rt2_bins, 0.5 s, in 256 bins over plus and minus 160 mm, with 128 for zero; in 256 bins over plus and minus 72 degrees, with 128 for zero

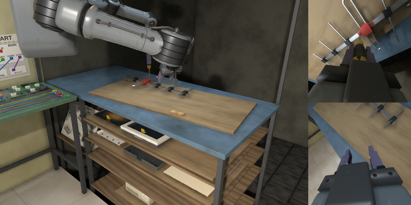R 501 91 211, 0 71 -71, 100 0 0, 50. L 567 574 189, 0 -1 -100, 32 95 -1, 33. Base. Camera 66 -1032 568, 29 88 -38, 95 -32 0

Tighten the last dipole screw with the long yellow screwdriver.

0 128 128 128 128 128 128 118 128 128 135 128 128 141 192 128 128 128
